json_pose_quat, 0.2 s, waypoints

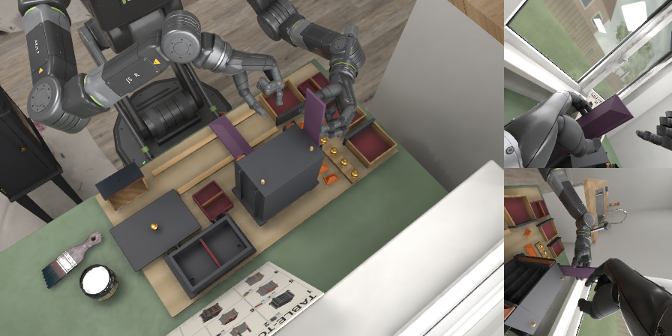R 587 7 1128, 71 0 -70, -1 100 -1, 14, tips 15 26 124, 15 67 126, 6 43 74, -10 40 66, -22 39 60. L 641 95 1056, 1 -100 -1, -100 -1 -8, 51, tips 14 -13 124, 24 -79 125, 6 -79 125, -10 -41 58, -21 -39 54. Base. Camera 967 -325 1887, -34 26 -90, 59 81 1
{"right": {"position": [0.587, 0.007, 1.128], "rotation": [0.385, -0.004, 0.923, -0.002], "gripper": 0.014, "thumb": [0.015, 0.026, 0.124], "index": [0.015, 0.067, 0.126], "middle": [0.006, 0.043, 0.074], "ring": [-0.010, 0.040, 0.066], "little": [-0.022, 0.039, 0.060]}, "left": {"position": [0.641, 0.095, 1.056], "rotation": [0.476, 0.485, -0.517, 0.520], "gripper": 0.051, "thumb": [0.014, -0.013, 0.124], "index": [0.024, -0.079, 0.125], "middle": [0.006, -0.079, 0.125], "ring": [-0.010, -0.041, 0.058], "little": [-0.021, -0.039, 0.054]}, "base": [0.000, 0.000, 0.000]}

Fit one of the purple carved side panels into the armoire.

{"right": {"rotation": [0.385, -0.004, 0.923, -0.001], "thumb": [0.014, 0.026, 0.125], "little": [-0.021, 0.039, 0.060]}, "left": {"position": [0.646, 0.096, 1.051], "rotation": [0.490, 0.499, -0.504, 0.507], "gripper": 0.036, "thumb": [0.016, -0.027, 0.122], "index": [0.023, -0.070, 0.124], "middle": [0.006, -0.072, 0.124], "ring": [-0.010, -0.040, 0.058], "little": [-0.020, -0.039, 0.054]}}
